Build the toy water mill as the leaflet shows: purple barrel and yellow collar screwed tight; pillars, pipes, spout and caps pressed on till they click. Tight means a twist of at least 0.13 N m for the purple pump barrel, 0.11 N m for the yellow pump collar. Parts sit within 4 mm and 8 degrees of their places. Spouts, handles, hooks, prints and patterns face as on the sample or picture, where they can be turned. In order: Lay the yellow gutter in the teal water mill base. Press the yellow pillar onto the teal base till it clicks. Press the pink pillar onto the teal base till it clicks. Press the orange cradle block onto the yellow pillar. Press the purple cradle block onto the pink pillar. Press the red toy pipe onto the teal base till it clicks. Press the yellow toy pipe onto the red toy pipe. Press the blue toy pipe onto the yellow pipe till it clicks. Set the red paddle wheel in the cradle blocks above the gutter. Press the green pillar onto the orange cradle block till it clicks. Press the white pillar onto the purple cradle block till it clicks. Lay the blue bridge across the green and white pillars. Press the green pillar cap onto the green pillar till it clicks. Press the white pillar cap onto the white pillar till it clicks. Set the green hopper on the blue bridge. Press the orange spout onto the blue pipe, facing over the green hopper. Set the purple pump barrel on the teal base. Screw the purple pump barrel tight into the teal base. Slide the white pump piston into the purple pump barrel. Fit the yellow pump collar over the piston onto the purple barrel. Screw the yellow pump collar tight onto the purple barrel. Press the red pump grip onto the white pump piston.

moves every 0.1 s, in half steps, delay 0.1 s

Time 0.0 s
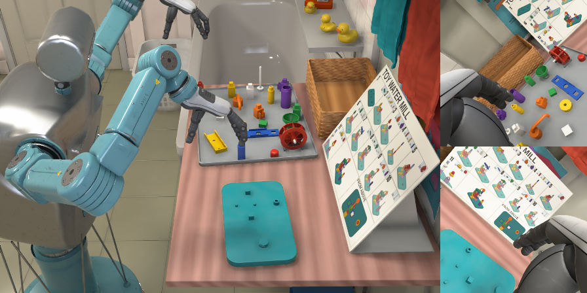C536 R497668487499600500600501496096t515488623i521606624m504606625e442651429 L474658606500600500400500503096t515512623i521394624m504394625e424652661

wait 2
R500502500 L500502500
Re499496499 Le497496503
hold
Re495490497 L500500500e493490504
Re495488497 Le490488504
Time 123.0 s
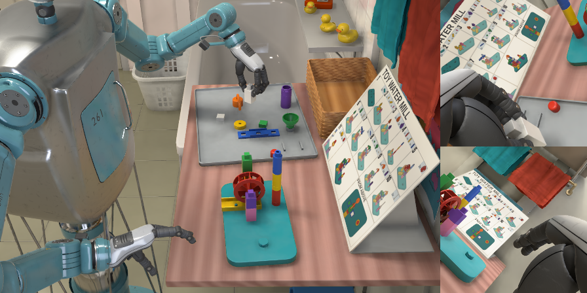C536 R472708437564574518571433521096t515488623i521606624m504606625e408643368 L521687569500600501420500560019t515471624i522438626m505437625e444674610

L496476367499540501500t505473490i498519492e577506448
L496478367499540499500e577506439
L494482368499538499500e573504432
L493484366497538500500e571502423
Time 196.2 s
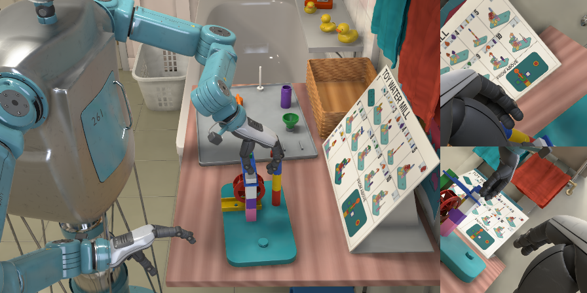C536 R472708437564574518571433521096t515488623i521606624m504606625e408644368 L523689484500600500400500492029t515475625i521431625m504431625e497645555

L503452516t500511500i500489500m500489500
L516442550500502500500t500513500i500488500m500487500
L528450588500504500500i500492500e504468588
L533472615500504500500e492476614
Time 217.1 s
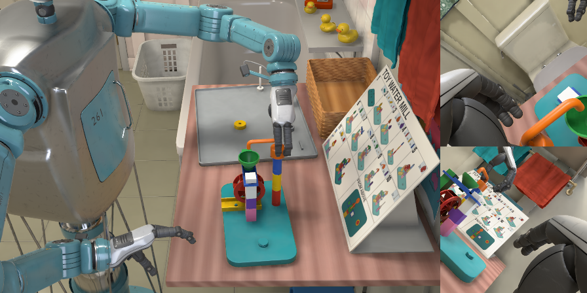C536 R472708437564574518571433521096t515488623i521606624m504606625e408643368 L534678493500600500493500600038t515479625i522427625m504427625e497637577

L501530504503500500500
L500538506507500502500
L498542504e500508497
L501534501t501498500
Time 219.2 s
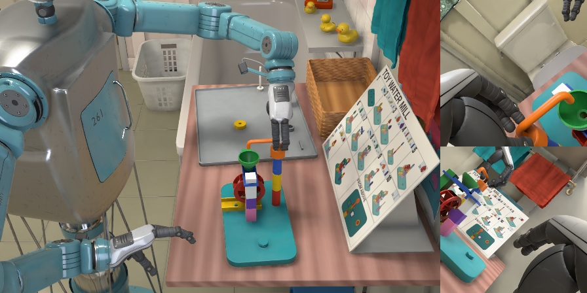C536 R472708437564574519571433521096t515488623i521606624m504606625e408644368 L533678496501600500494500600017t516469624i521437625m504436625e496637580

Lt500498500i500502500m500502500
Lt500492497i500506498m500503499
L500502500t501487496i499509497m501505498
hold
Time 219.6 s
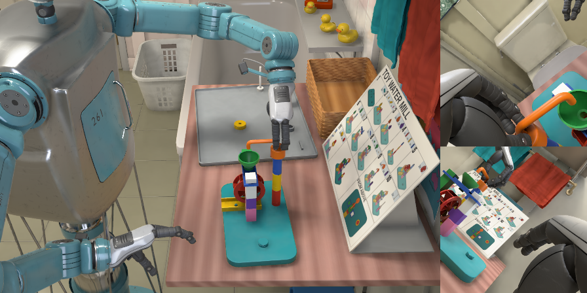C536 R472708437564574519571433521096t515488623i521606624m504606625e408644368 L533678496500600500494500600007t516463623i521442624m504439625e496637580

Lt501494498
Lt502496499i500505499m500500501
Lt501498500i500504499
Lt501500500i500502500m500499501
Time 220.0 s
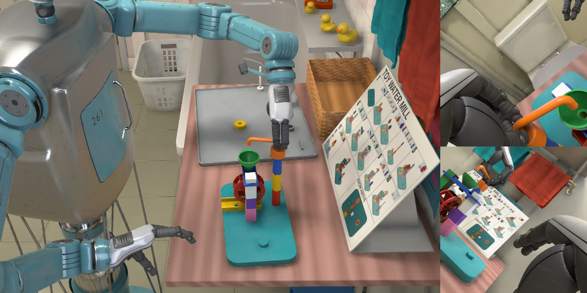C536 R472708437564574518571433521096t515488623i521606624m504606625e408644368 L533678496500600500494500600003t515460622i520443624m505443623e496637580

Lt501501501i500501500m500499501
L500504500t501502500i500499500m500498500
L500510500t501501500i501500500m500499500
L500520503501500501500
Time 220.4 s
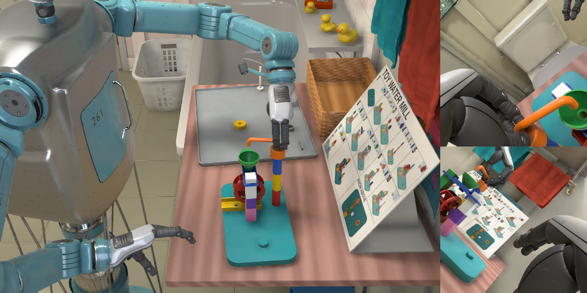C536 R472708437564574519571433521096t515488623i521606624m504606625e408644368 L533679496500600500494500600006t515463623i521443625m505441625e496637580

L501528504504500502500t500500501i500500501
L501536504
L500540506505500503500
L501534504504500502500i500499500
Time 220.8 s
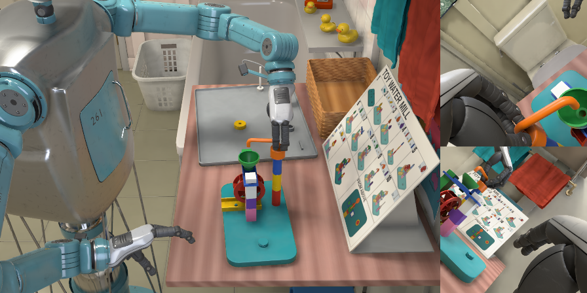C536 R471708437565574518571433521096t515488623i521606624m504606625e408644368 L533679496500600500493500600007t516464624i521443625m505441624e496638580

L501520501501500501500
L500508500499500501500t500501500
L499500499497500500500
L499496499m500500501
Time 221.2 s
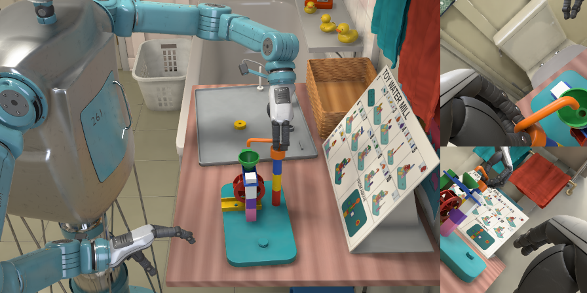C536 R472708437564574519571433521096t515488623i521606624m504606625e408644368 L533679496499600501493499600007t516463624i521443625m505441624e496638580

hold
Lt499502501i500497501m500499501
L500498500t499503501
Lt500502500
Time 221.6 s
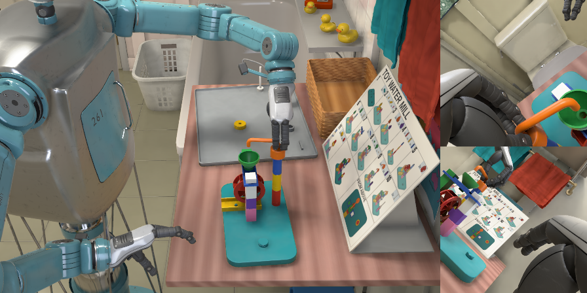C536 R472708437564574519571433521096t515488623i521606624m504606625e408644368 L533679496500600500493500600010t515466624i521442625m505441625e496638580

Li500499500
Li500499500m500498500
Lt500506500i500493500m500493500
Lt500512500i500488500m500488500
Lt500513500i500487500m500487500
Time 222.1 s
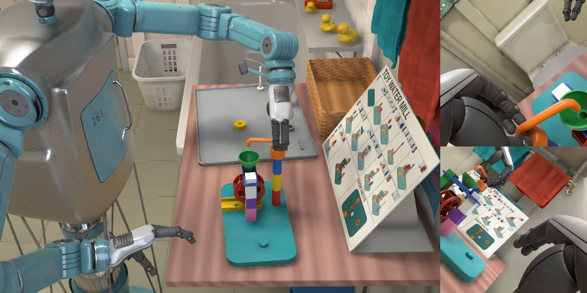C536 R472708437564574518571433521096t515488623i521606624m504606625e408644368 L533679496500600500493500600016t515469624i521438626m505438626e496638580

hold
hold
hold
hold
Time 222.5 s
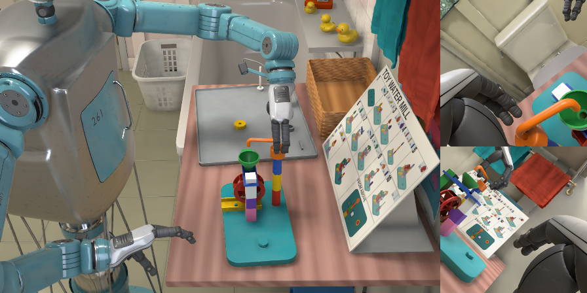C536 R472708437564574518571433521096t515488623i521606624m504606625e408644368 L533679496500600500493500600041t515481624i521425626m505425626e496638580

hold
L500508500500508500500
L501516499500514500500
L501520499500512500500
L500520500e500502497
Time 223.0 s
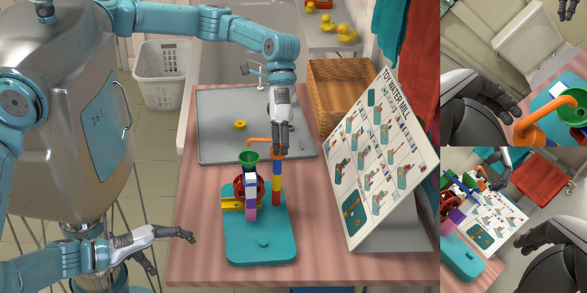C536 R472708437564574518571433521096t515488623i521606624m504606625e408644368 L533680496500600500498500600042t515482624i521425626m505425626e496639579

L500514500
hold
hold
hold
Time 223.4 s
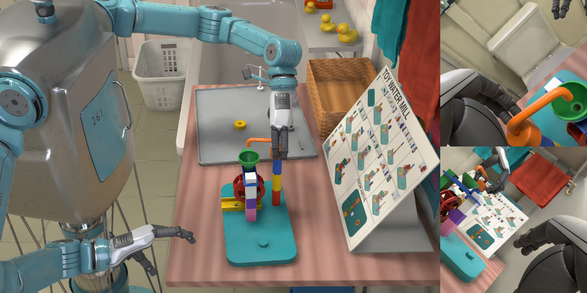C536 R472708437564574518571433521096t515488623i521606624m504606625e408643368 L533683496500600500500500600042t515482624i521425626m505425626e496639579

Lt500495500i500506500m500506500
hold
Lt500495500i500506500m500506500
Lt500496500i500506500m500506500
Lt500501500i500506500m500506500
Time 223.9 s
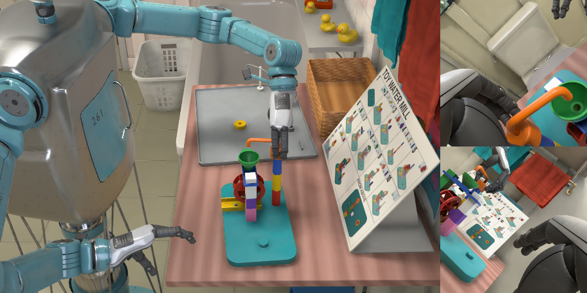C536 R472708437564574519571433521096t515488623i521606624m504606625e408643368 L533683496500600500500500600032t515478624i521431626m505430626e496639579

Li500501500m500503500
Lt500493499i500504499m500501499
Lt501486497i499507497m500502498
Lt501481496i499510497m500504498
Lt501483496
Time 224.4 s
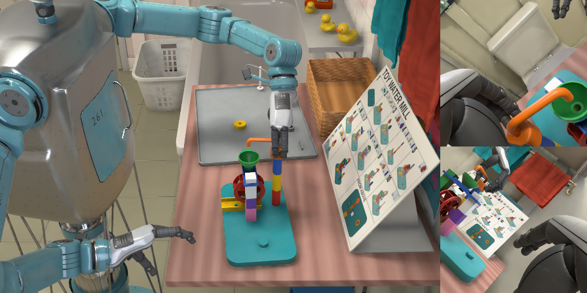C536 R472708437564574519571433521096t515488623i521606624m504606625e408643368 L533683496500600500500500600029t515477624i521433625m504433625e496639579

L500500500500496500500i500511497m500505498
L500500500500492500500
L500500500500488500500
L499500499500484500500
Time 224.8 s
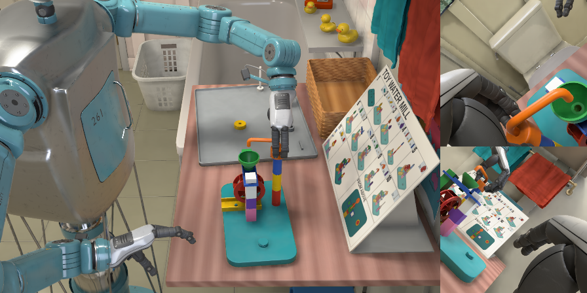C536 R472708437564574519571433521096t515488623i521606624m504606625e408643368 L533683496500600500497500600028t514476624i522433625m504433625e496639579

L500500500500482500500
L500498500500482500500
L501498499499486499500t505484496m500506498
hold
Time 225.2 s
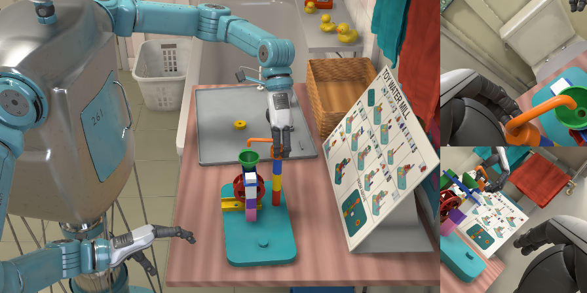C536 R472708437564574519571433521096t515488623i521606624m504606625e408643368 L533683496500600500484500599028t512476624i522434625m504433625e496639581

hold
L500500500500496500500t507484496
L501502501501494501500t508477493i498515495m500509497
L501504501501490501500t509473492i498517495m500510497
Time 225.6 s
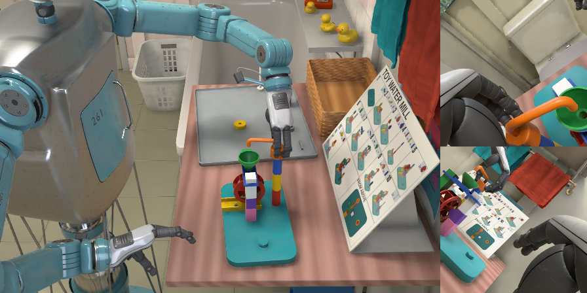C536 R472708437564574519571433521096t515488623i521606624m504606625e408643368 L533683496500600500482500598028t512476624i522434625m504433625e495639582

L500504500500488500500t509472491i498518494
L501506501500486500500
L501506501501484501500t511472491
L501506501503484500500
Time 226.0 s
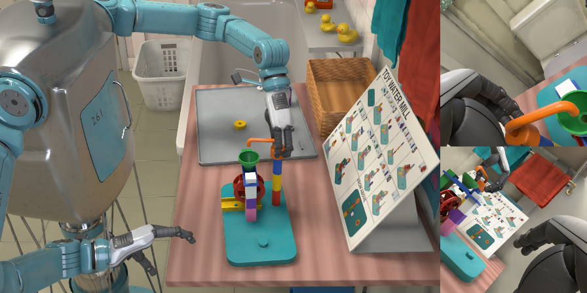C536 R472708437564574518571433521096t515488623i521606624m504606625e408643368 L533683496500600500474500597027t510476624i522435625m504433625e495639583

L501506501501484499500
hold
L503506503t514471491m500511496
hold
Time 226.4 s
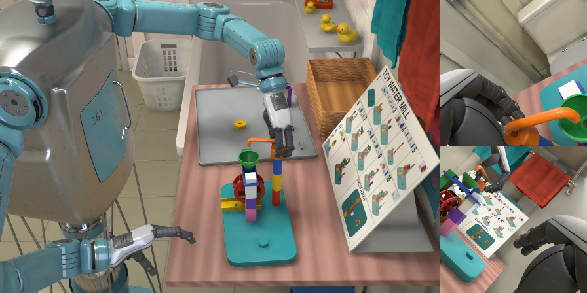C536 R472708437564574519571433521096t515488623i521606624m504606625e408644368 L533683496501600500467500595027t509476624i522435625m504433625e495639583

hold
R521486503508496509500t500505501i500495501m500494500 L504502502500508500500t508485497i499509498m500505499
R546470507519490518500t500511501i500489501m500489500 L504500502500520500500t499500500i500501500m501500500
R573458512530486527500t500511501i500488501m500488500 L503500500499528501500t500501500i500499500m500499500
R591452518536484535500t500512500i500488500m500488500 L501500501500530500500t500501500i500499500m500498500
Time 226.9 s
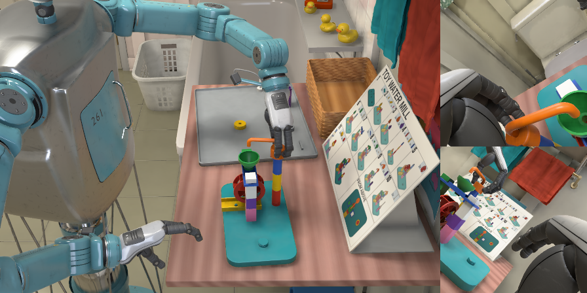C536 R478705438557577528576438519087t515496624i521597626m504598625e408640367 L533683496500600500477500597029t510477624i522434626m504433626e495639583

R603454525538482536500t500512500i500489500m500488500 L501500501500528500500t500501500i500498500m500498500
R609458531539482535500t500512500i500489500m500488500 L500500500500524500500t499502500i500498500m500497500
R613464536538482536500t500513500i500489500m500488500 L500502500500518500500t502505500i499493500m500495500
R614470540538482536500t500511500i500489500m500488500 L500506500500512500500t504503500
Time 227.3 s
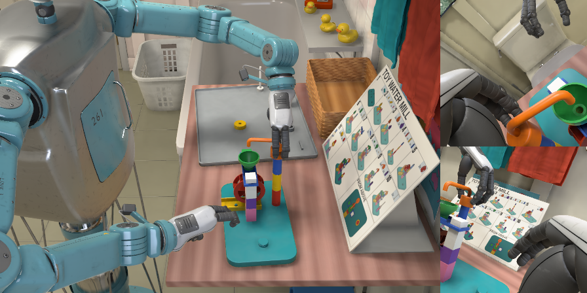C536 R499695445531577556588454514059t515510624i521583626m504584625e417637368 L533683496500600500496500600034t510479624i523431626m504430626e496639580

R612476547538482536500t500510500i500495500m500495500 L500506500501506501500t504501500i499496500
R606486550538484536500t500502500i500495500m500495500 L500506500t503499500
R599492556539484535500t500502500i500497500m500497500 L500504500
R590498562539484535500m500498500
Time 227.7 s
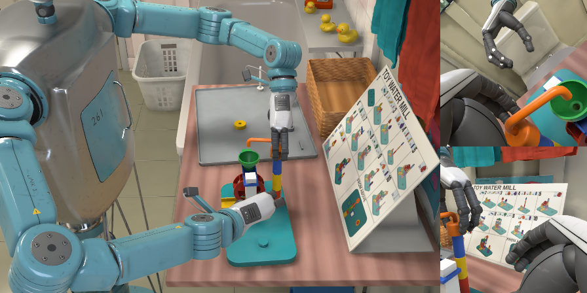C536 R522690456503562578596475516040t515519624i521574626m504575625e437644376 L533684496500600500500500600040t514481624i521426626m504426626e496640579

R579504567538484536500t500509499i500493499m500497499 Lt501499500
R563510570536484535500t500501500i500498500m500499500
R544514573531486529500t499500500i500501500
R526518574524490524500t500497500
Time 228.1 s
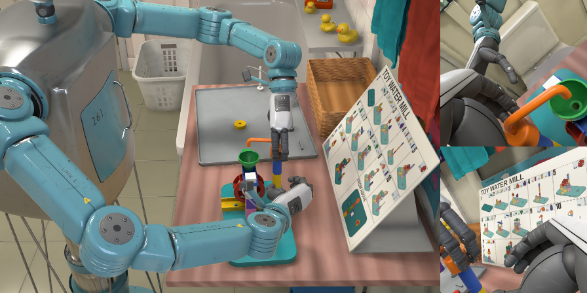C536 R536690471479536591597494524033t515523624i521570625m504572625e456654396 L533684496500600500500500600039t515480624i521426626m504426626e496640579

R511518563512494513500t500499500
R500514545504498504500
R497508524
hold
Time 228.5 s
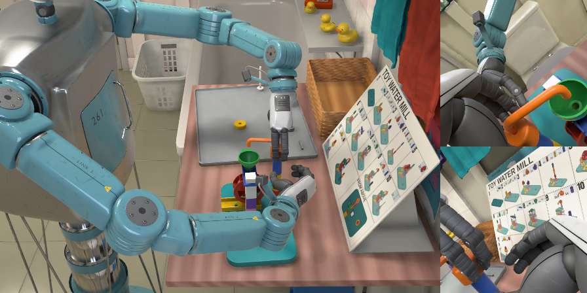C536 R537692483473526593596500528036t515521624i521572625m504572625e463658410 L533684496500600500500500600039t515480624i521426626m504426626e496640579

R500500500
hold
hold
R495504515
R491510532
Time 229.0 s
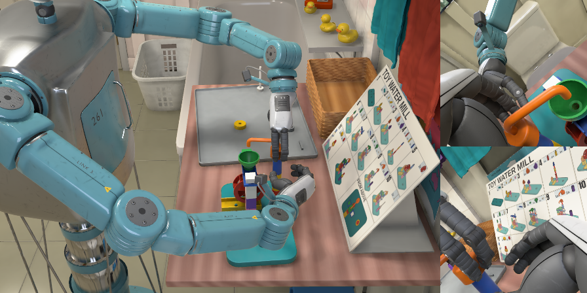C536 R537692484473526593596500528036t515521624i521572625m504572625e463658410 L533684496500600500500500600039t515480624i521426626m504426626e496640579

R488512540
R488512540
R490510536
R493508528
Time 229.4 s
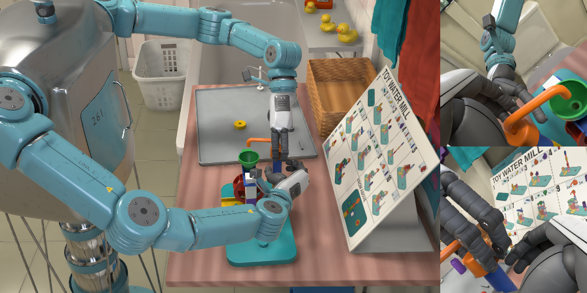C536 R535695492473526593596500528036t515521624i521572625m504572625e463660413 L533684496500600500500500600039t515480624i521426626m504426626e496640579

R496504517
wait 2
R500500500
hold
Rt500505500i500495500m500495500 Lt500495500i500506499m500506499
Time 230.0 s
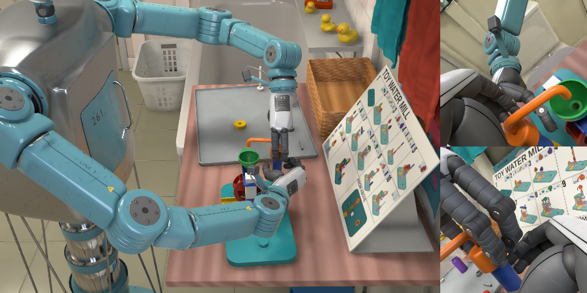C536 R534695495473526593596500528036t515521624i521572625m504572625e463661414 L533684496500600500500500600039t515480624i521426626m504426626e496640579

hold
Ri500495500m500495500 Li500506500m500506500
Rt500504500i500494500m500495500 Lt500501500i500501500m500505500
Rt500504500i500495500m500495500 Lt501494499i499503500m500501500
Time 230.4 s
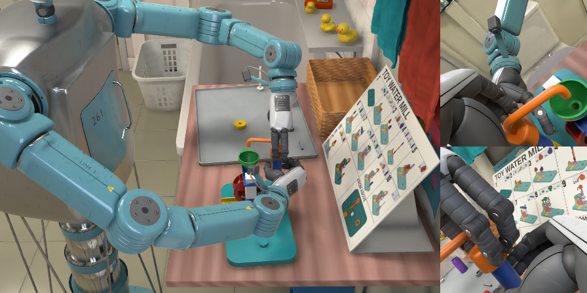C536 R534695495473526593596500528026t515526624i521567626m504567625e463661414 L533684496500600500500500600032t515478624i521431625m504432625e496640579

Rt500504500i500494500m500495500 Lt502479495i499512497m500505498
Rt500504500i500499499m500500499 Lt503465488i499520493m501509496
Rt500504500m500501499 Lt504463485i499523491m501512495
Rt500506498i500493498m500496498 Lt504462485i499525491m501514495
Rt502519493i499483495m500490497
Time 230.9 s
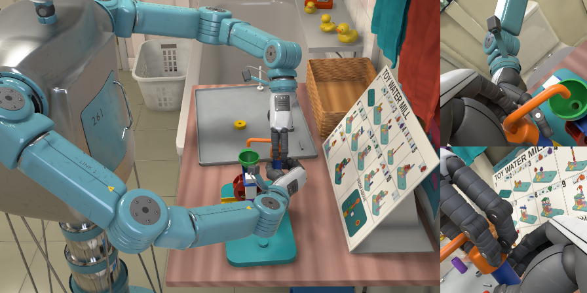C536 R534695495473526593596500528020t515530624i521564625m504565625e463661414 L533684496500600500500500600028t515475624i521432625m504433625e496640579

Rt504531486i499475491m500485495
Rt504534484i498474489m501485494
hold
R500502497t504534484
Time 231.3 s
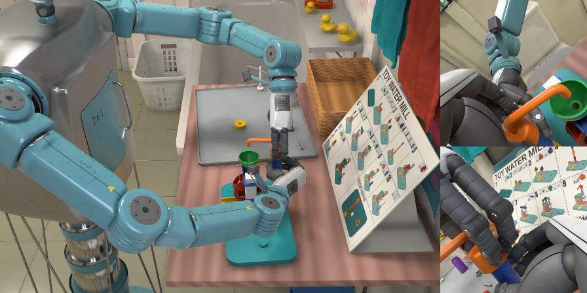C536 R534696495473526593596500528015t516532624i525561625m504563625e463661414 L533684496500600500500500600027t515475624i522433625m504433625e496640579

R500504497i492477489 L500498500
R499506496 L500496500499500499500
R499510496499502499500 L500494497
R499514496 L500492497
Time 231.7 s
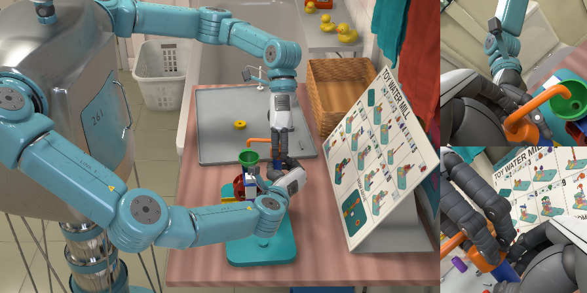C536 R534696495473526593596500528015t517532624i525561625m505563625e463661415 L533684496500600500500500600027t515475624i522433625m504433625e496640579

R499516496 L500490497
R499518496 L500488497
L500486497
hold
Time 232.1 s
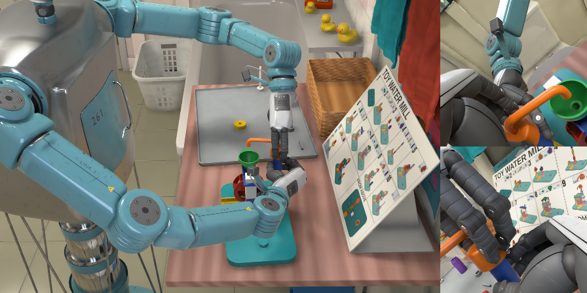C536 R534696495473526593596499528015t517532624i524561625m505563625e463662415 L533684496500600500500500600027t515475624i522433625m504433625e496640579

hold
R497520494496500501500 L499486496497500500500
R497522494 L499484496
R497524494 L500482497e503486503
R499526493 L499480496
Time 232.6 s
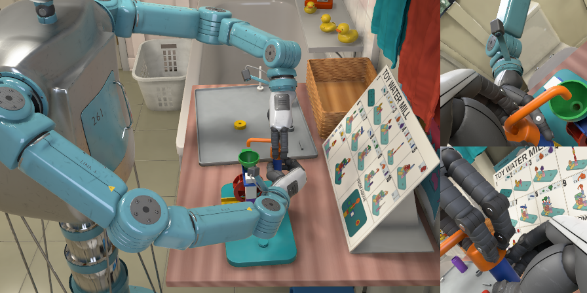C536 R534696495473526593596499528015t518532624i524561625m505563625e463662415 L533684496500600499500501600027t515475624i522433626m504433626e496640579

R499526493496502504500 L499480496499502499500
R499528493 L500500500
R499528493 L504502502500500500500
hold
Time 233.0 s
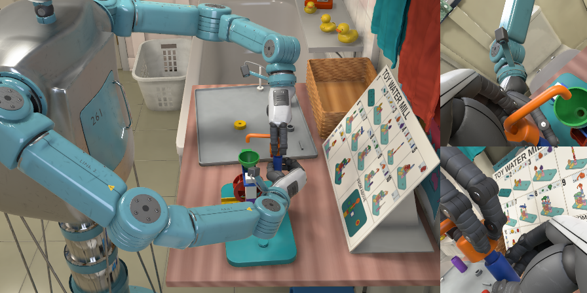C536 R534697495473526593596500528015t519532624i525561625m506563625e463662416 L533680495501600498500502600027t515475624i522433625m504433626e496638579

L503502500
R499528493
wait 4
L504502499
L506502497
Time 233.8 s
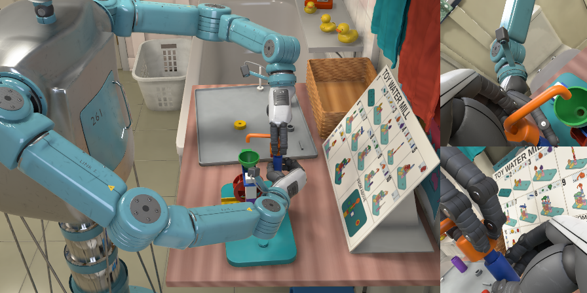C536 R534697495473526593596500528015t519532624i525561625m506563625e463662416 L533680496501600498500502600027t515475624i522433625m504433626e496638579

hold
hold
hold
R497522494496502501500 L503500500501492501500
R497516494 L503500500501486501500
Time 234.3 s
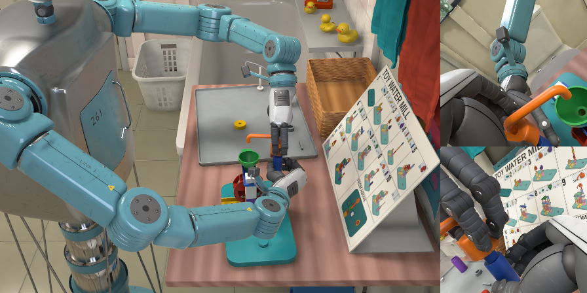C536 R534697495473526593596500528015t519532624i525561625m506563625e463662416 L533680495501600498500502600027t515475624i522433625m504433626e496638579

R499510496 L503500503501482501500
R499506496499502501500 L503498503501480501500
R499504496 L501498501501482501500
R500502497501500501500 L501498501500486500500
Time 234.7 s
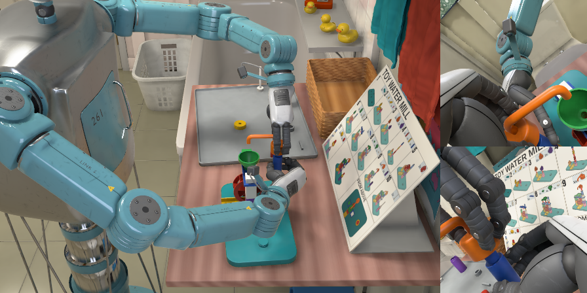C536 R534696495473527593596500528015t518533624i524561625m505563625e463662415 L534680496500600499488501599027t515475624i522433625m504433626e496637581

R500502497 L501500501500492500500
L500500500
hold
hold
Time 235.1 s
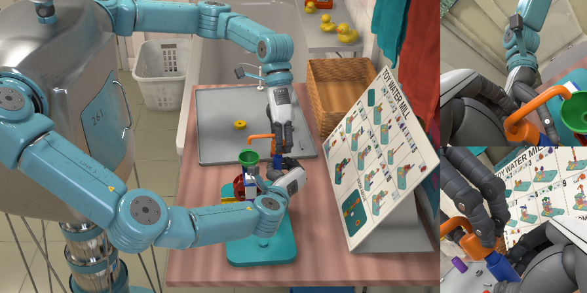C536 R534696495473526593596500528015t517533624i524561625m505563625e463662415 L534680496500600499481501598027t515475624i522433625m504433626e496637582

Rt504534483
hold
L497500500
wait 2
R500502497
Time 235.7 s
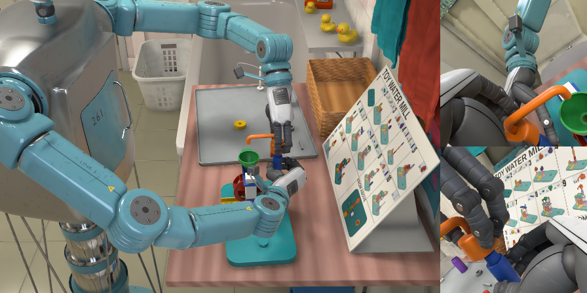C536 R534696495473526593596500528015t517533624i524561625m505563625e463662415 L533680496500600499481501598027t515475624i522433625m504433626e496637582

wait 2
L500502500
L500506500
Rt505534484 L500508500
L501506499
L500506497
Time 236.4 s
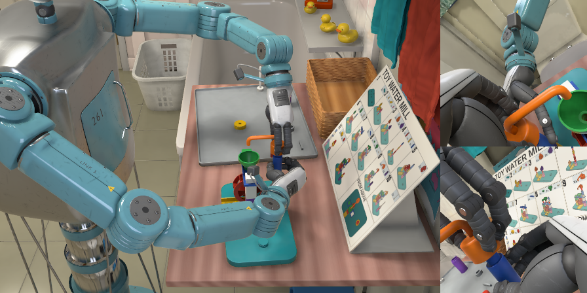C536 R534696495473526593596500528015t517533624i524561625m505563625e463661415 L533681496500600499481500598027t515475624i522433625m504433626e496638582

L499506499
hold
hold
hold
L500506500
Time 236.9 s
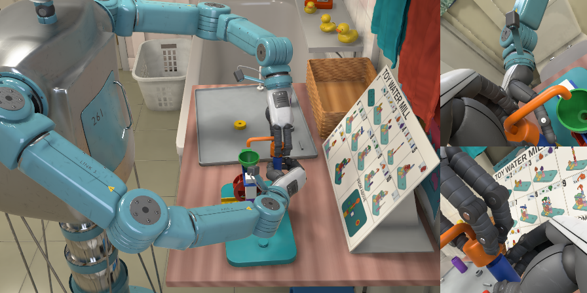C536 R534696495473526593596500528015t517533624i524561625m505563625e463661415 L533682496500600499481501598027t515475624i522433625m504433626e496638582

L500512500503500500500
L500520500
L499524501503500500500
L498530504504500502500
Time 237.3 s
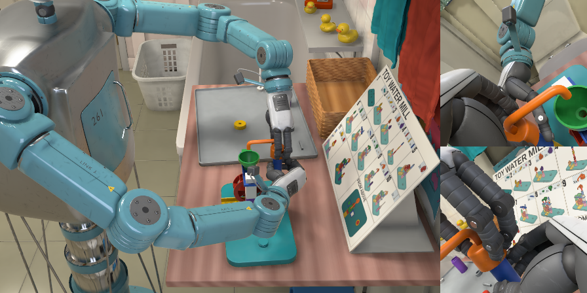C536 R534696495473526593596500528015t517533624i524561625m505563625e463661415 L533684496500600500481500598027t515475624i522433625m504433625e495639581

L500536506
L500536506
Rt506534484 L500532508
L500516506
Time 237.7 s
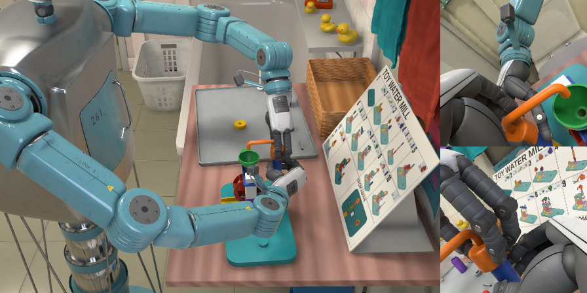C536 R534696495473526593596500528015t517533624i524561625m505563625e463661415 L533685496500600501481499598027t515475624i522434625m504434625e495639581

L500502503501500501500
L500500500
hold
hold
L500500500499500499500
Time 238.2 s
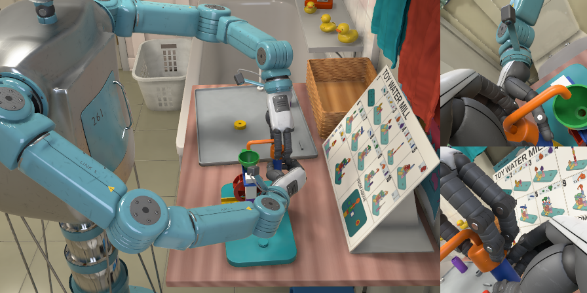C536 R534696495473526593596500528015t518533624i524561625m505563625e463662415 L533684496500600501481499598027t515475624i522433625m504433625e495639581

L499496499
L499494499497500500500
L500492497
hold
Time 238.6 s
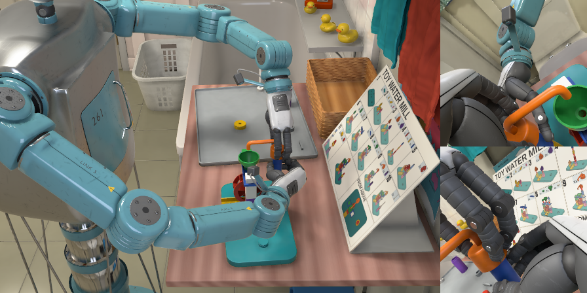C536 R534696495473526593596500528015t518533624i524561625m505563625e463662415 L533684496500600500481500598027t515475624i522433625m504433625e495639582

hold
Rt504526489i496481493m499489496 L499498499t503471489i499518493m500510496
R499500499t501509497i498494498m500496499 L500500500500500500500t501490498i499506499m500503499
Rt500499500i501500500m501500500 Lt500501500i500499500m500499500
R499500499i501501500m501501500 Lt500501500i500499500
Rt501498500i501501500m500502500 Lt500501500i500499500m500498500
Ri500501499m500502499 Lt500501500i500498500m500498500
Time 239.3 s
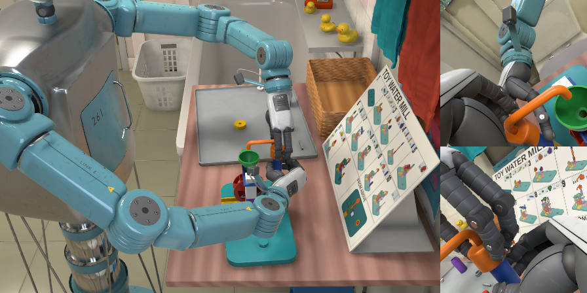C536 R534696495473526593596500528019t517530624i524564626m505565626e463661414 L533684496500600500481500598032t515478625i522431626m504432626e495639582

R501498499t500494500i500505499m500505499 Lt500505500i500495500m500494500
R503498495t499491500i498509499m499509499 L500498500t500507500i500493500m500493500
R505494482t498493500i498509499m499507500 L500494500t500504500i499496500m500495500
R507490472i497504500m499502500 L500492500t500501500
